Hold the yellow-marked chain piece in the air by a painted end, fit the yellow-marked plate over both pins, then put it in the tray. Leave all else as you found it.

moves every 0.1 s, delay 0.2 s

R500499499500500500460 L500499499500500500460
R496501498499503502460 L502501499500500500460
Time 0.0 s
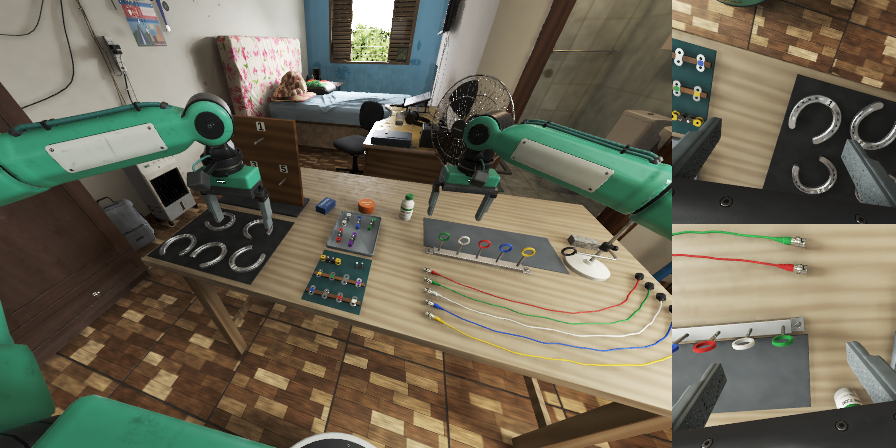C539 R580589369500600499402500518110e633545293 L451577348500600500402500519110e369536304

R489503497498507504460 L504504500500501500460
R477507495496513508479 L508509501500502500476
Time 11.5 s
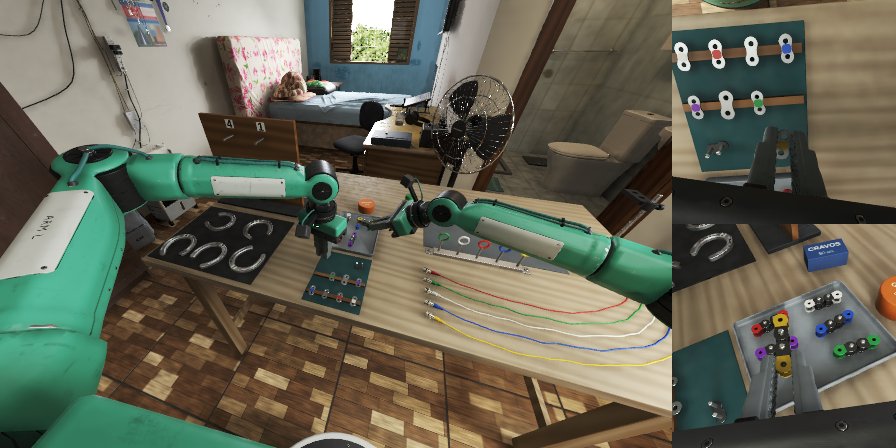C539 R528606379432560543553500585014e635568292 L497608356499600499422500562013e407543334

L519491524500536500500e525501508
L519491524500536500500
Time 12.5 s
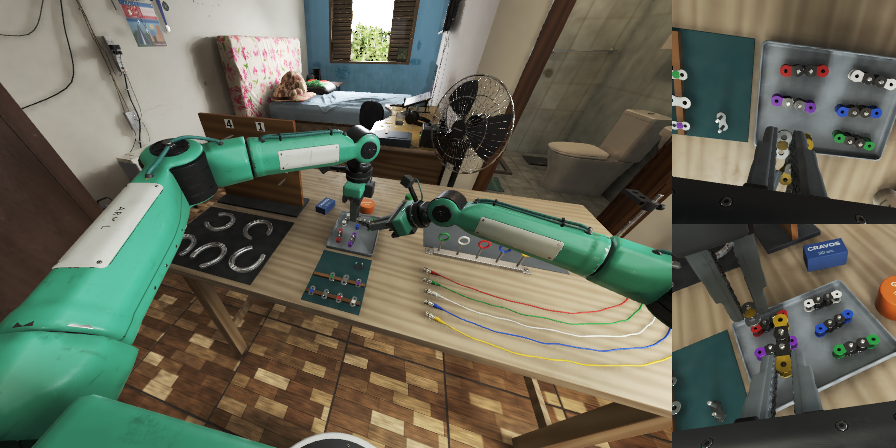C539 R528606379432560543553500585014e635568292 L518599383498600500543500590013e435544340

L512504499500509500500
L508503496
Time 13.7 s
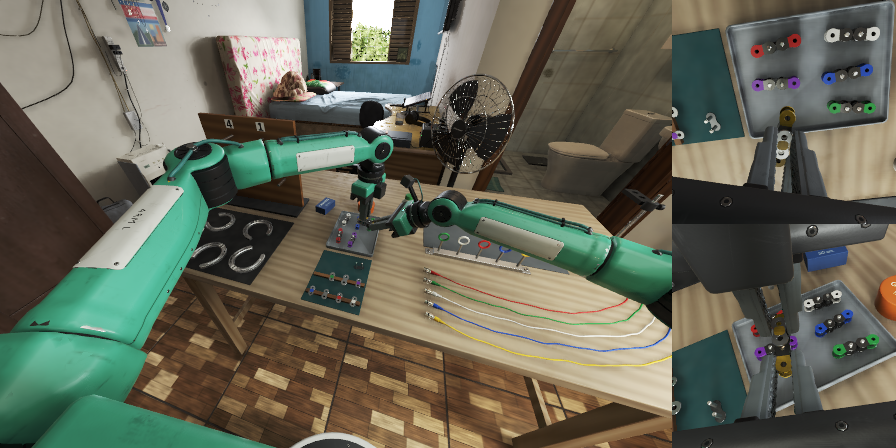C539 R528606379432560543553500585014e635568292 L524601384498600501557500582013e441545341

hold
L500501499501500500500
L501502499501501500500
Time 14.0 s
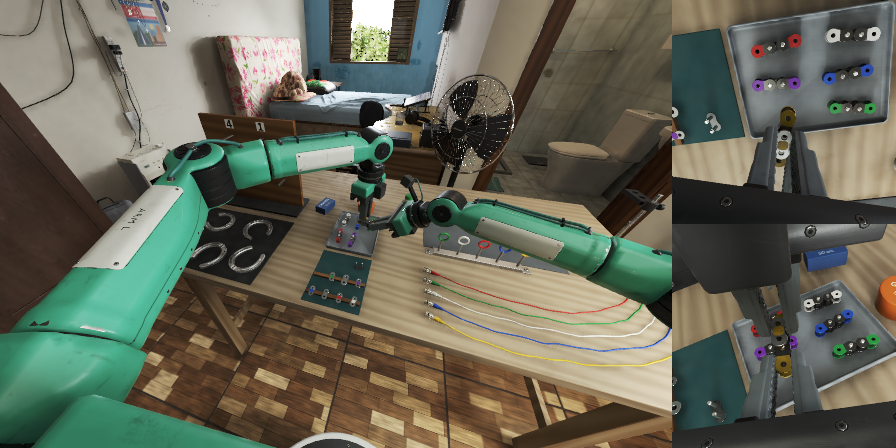C539 R528606379432560543553500585014e635568292 L524601384498600501557500582013e441545341

L501502499501501500500
L500501499
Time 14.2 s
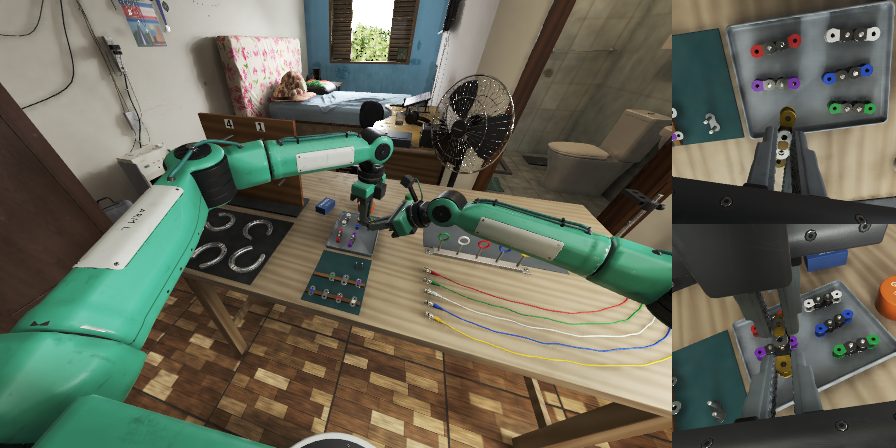C539 R528606379432560543553500585014e635568292 L525601384498600502557500582013e441546341

hold
hold
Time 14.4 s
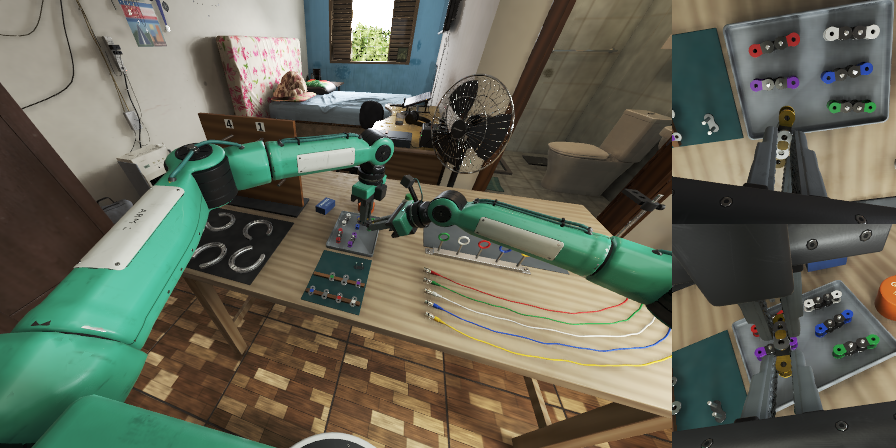C539 R528606379432560543553500585014e635568292 L525602384498600502557499582013e441546341

hold
L500500499500500501500
hold
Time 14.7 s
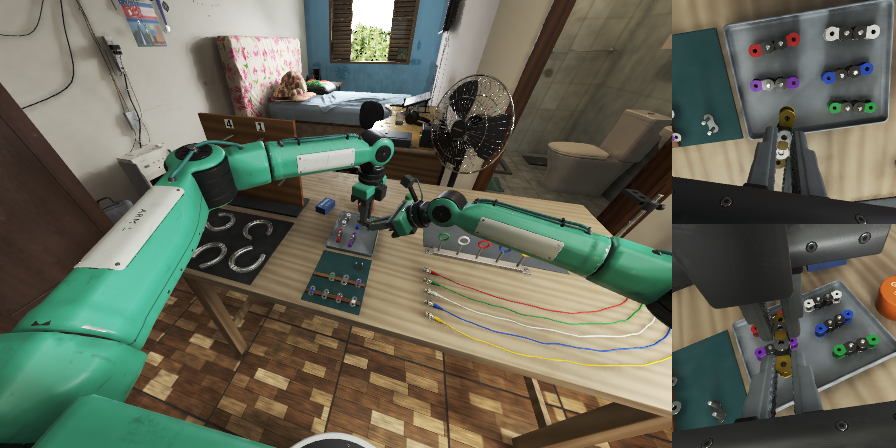C539 R528606379432560543553500585014e635568292 L525602384498600502557499582013e441546341

L500500499
L499500499
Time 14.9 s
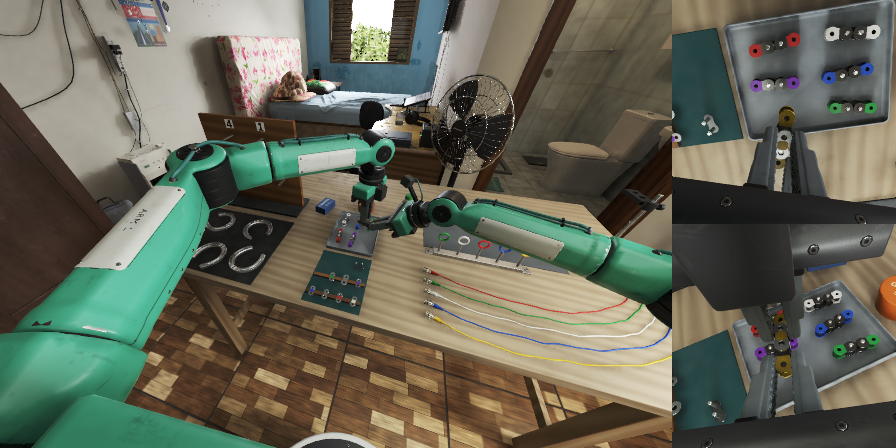C539 R528606379432560543553500585014e635568292 L525602384497600502557500582013e442546341

L499501499
L499501499
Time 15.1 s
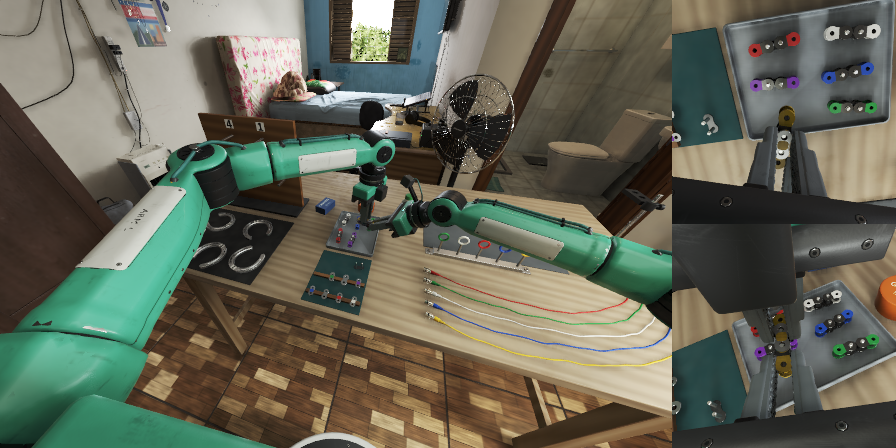C539 R528606379432560543553500585014e635568292 L525602384497600502557500582013e442546341

L499501499
L499501499
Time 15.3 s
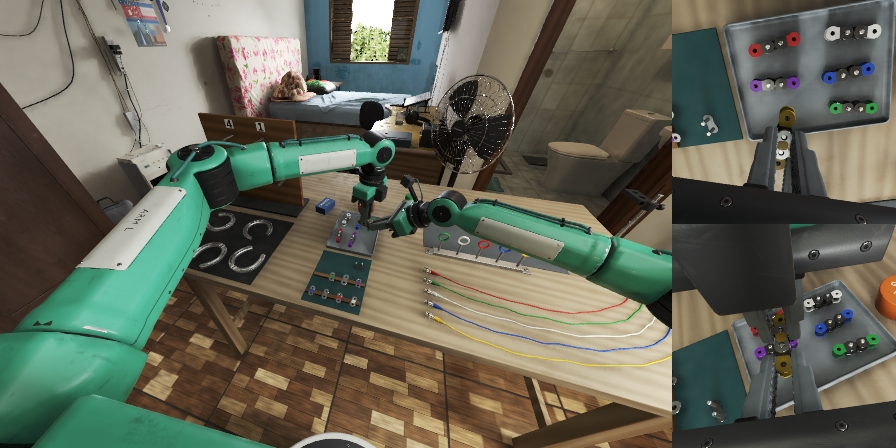C539 R528606379432560543553500584014e635568292 L525603384497600502557500582013e442546341

L499501499
L499501499
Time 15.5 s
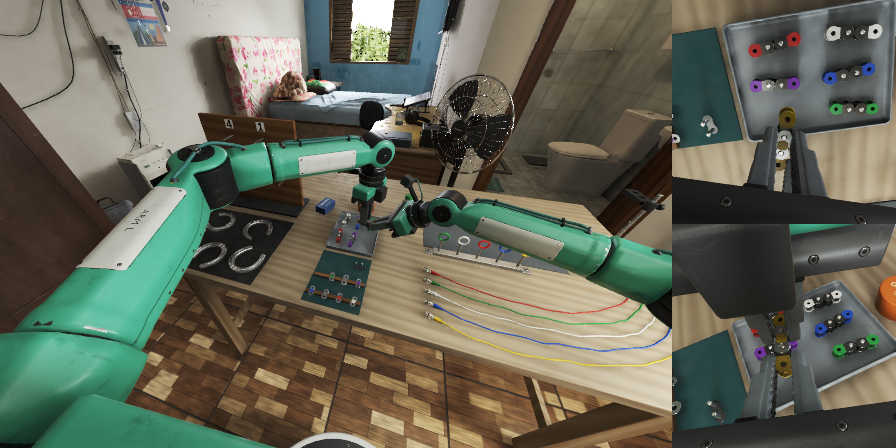C539 R528606379432560543553500585014e635568292 L525603384497600502557500582013e442546341

hold
hold
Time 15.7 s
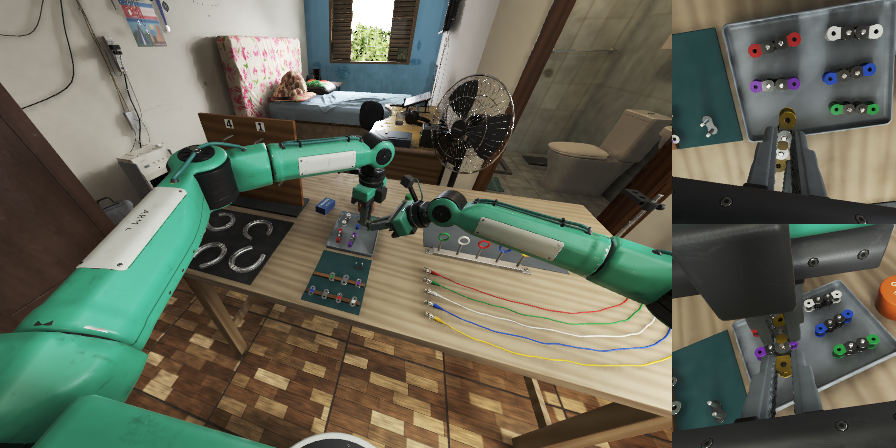C539 R528606379432560543553500585014e635568292 L525603383497600502557500582013e442547341

L499500499500500500511
hold
hold
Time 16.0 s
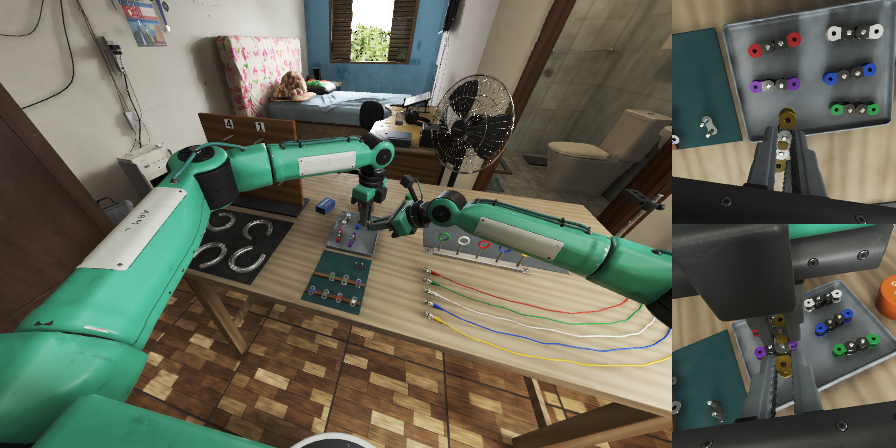C539 R528606379433560543553500585014e635568292 L525603383497600502557500582013e442547341

hold
L500498499
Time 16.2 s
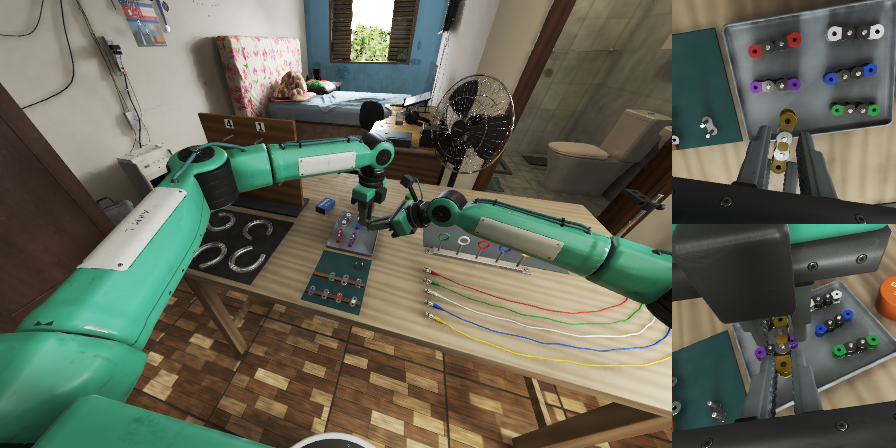C539 R528606379432560543553500585014e635568292 L525604383497600502557500582024e442547341

hold
hold
hold
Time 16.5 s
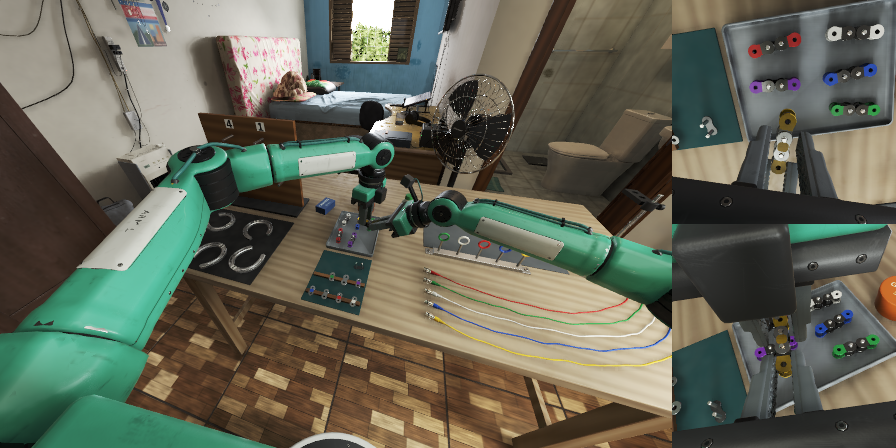C539 R528606379432560543553500585014e635568292 L525604383497600502557500582024e442547341

L496493501
L491487503
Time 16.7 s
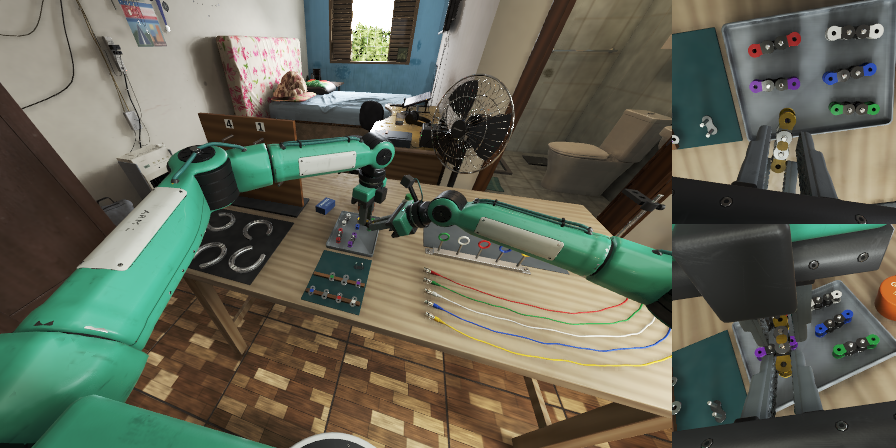C539 R528606379432560543553500585014e635568292 L525603383497600502557500582024e442547341

L479484504e485490498
L470484504
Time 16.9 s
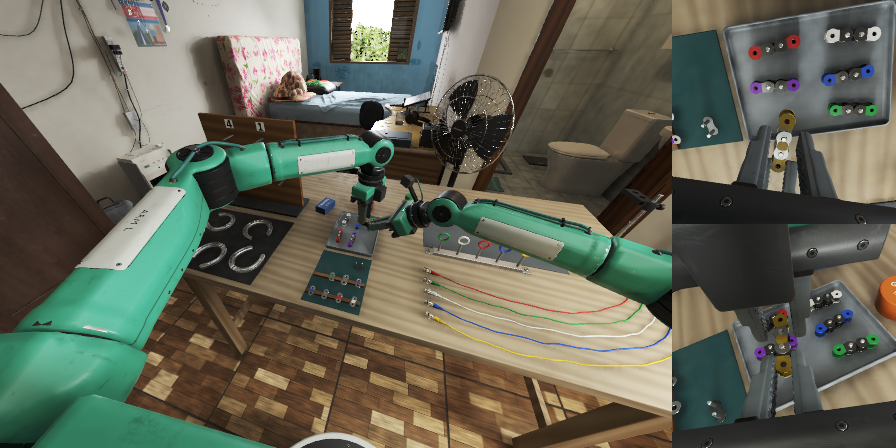C539 R528606379432560543553500585014e635568292 L523601384497600502557500582024e441546341

Re497519500 L478489503
Re495536498 L492496500
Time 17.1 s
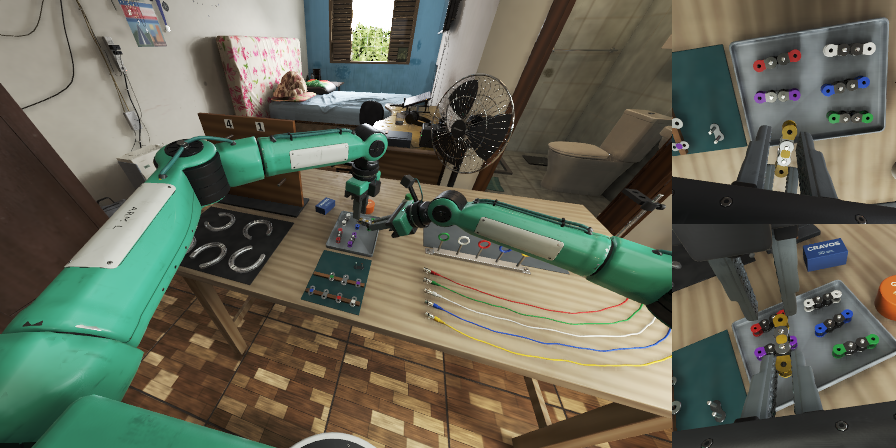C539 R528606379432560543553500585014e635568292 L517597385497600502557500582024e435543340

Re493541497
Re491539497
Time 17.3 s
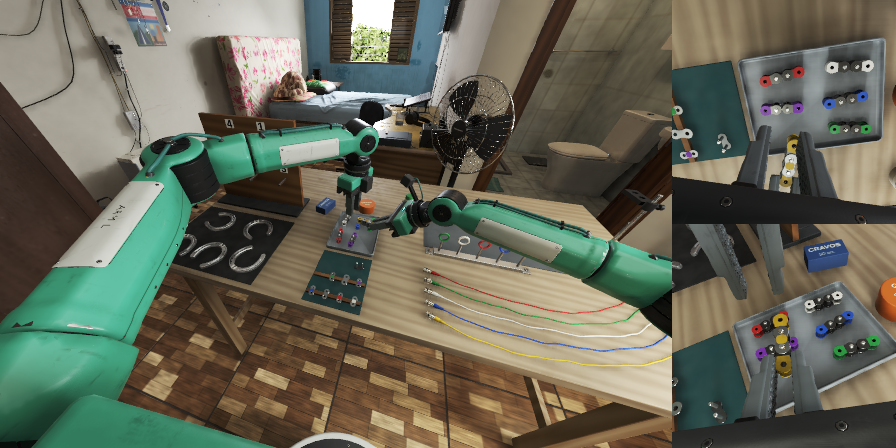C539 R528606379432560543553500585014e634575291 L515597386497600502557500582024e434543340

Re487541497
Re484540498
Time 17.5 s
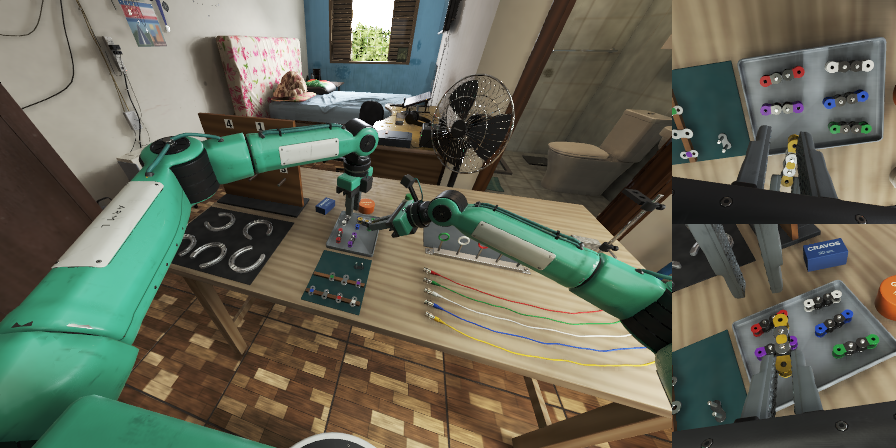C539 R528606379432560543553500585014e632583290 L515597386497600502557500582024e433542340

R499500499e481540498
R499500499e478539498
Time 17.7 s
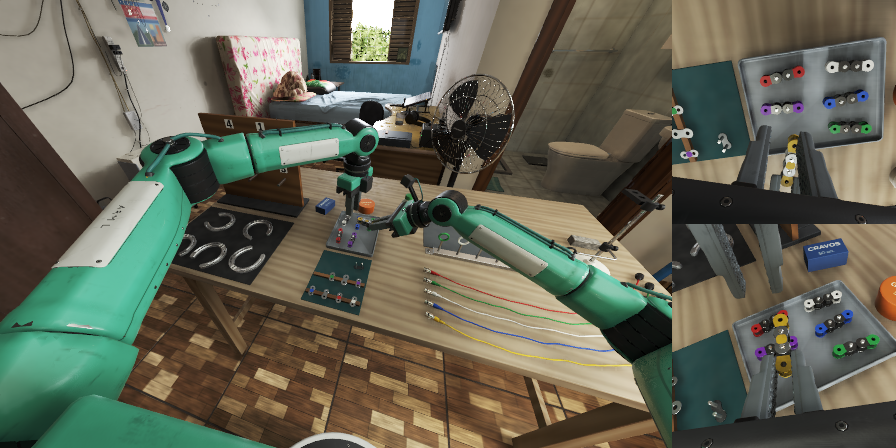C539 R528606379432560543553500585014e629592290 L515597386497600502557500582024e434542340

Re474539497
Re471537498
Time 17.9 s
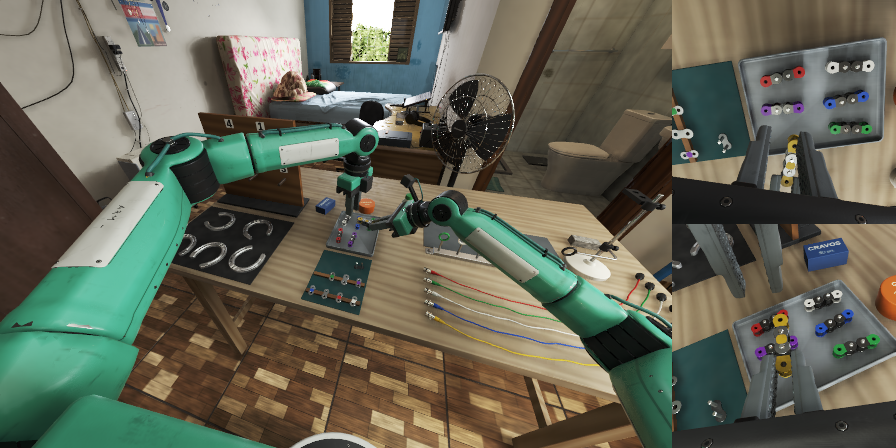C539 R528606379432560543553500585014e625601289 L515596386497600502557500582024e434542340

Re468535498
R499500499e465534499
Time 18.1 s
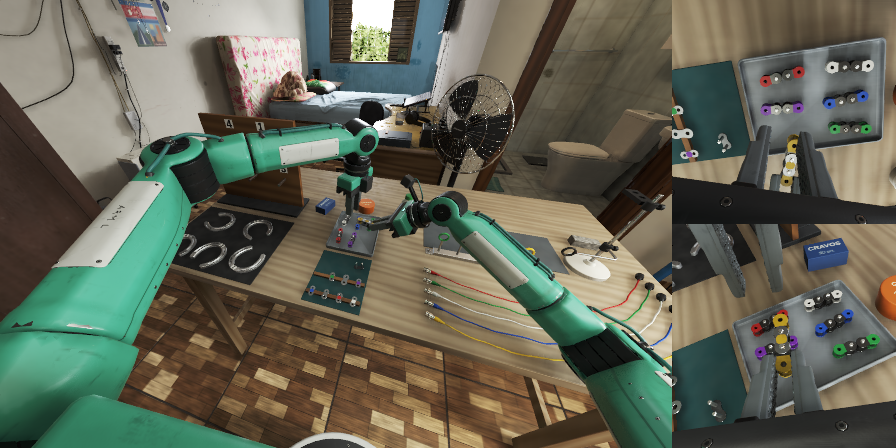C539 R528606379432560543553500585014e619609288 L515597386497600502557500582024e434542340

R503499501
R502499500500500500500
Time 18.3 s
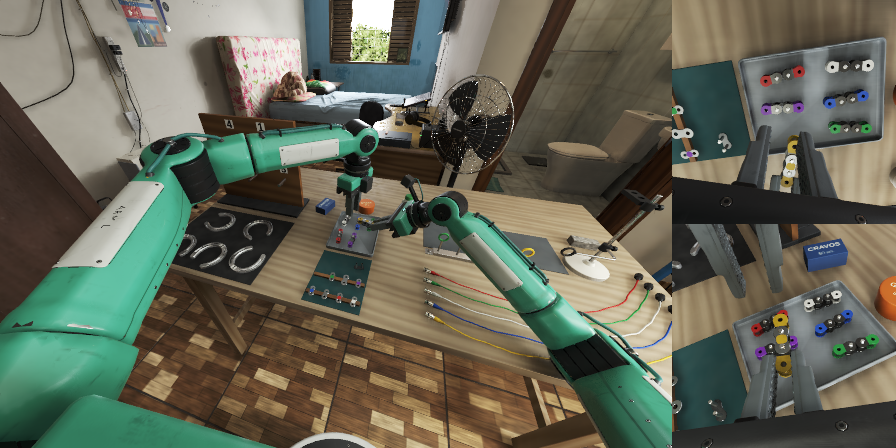C539 R529606379432560543553499584014e619610288 L515597386497600502557500582024e434543340

hold
hold
